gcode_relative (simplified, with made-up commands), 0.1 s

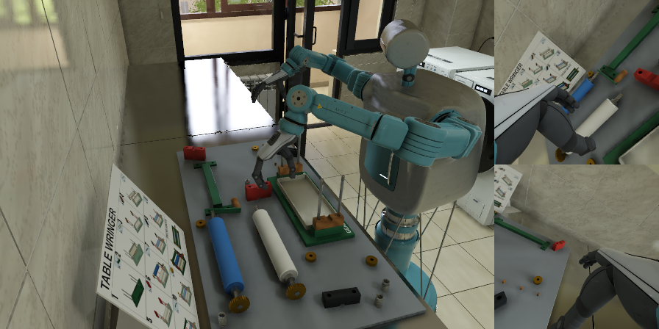R 446 -372 181, 17 22 -96, 97 -20 12, 96, tips 15 -21 118, 21 115 119, 5 115 120. L 610 213 191, -19 13 -97, -98 -1 19, 65, tips 15 -7 124, 21 -87 126, 4 -87 125. Base. Camera 883 991 713, -21 -84 -50, -97 25 -2

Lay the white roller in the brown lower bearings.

T2 G91 G1 X8.2 Y16.1 Z-11.7 A-1.2 B0.8 C0.2 S65.5
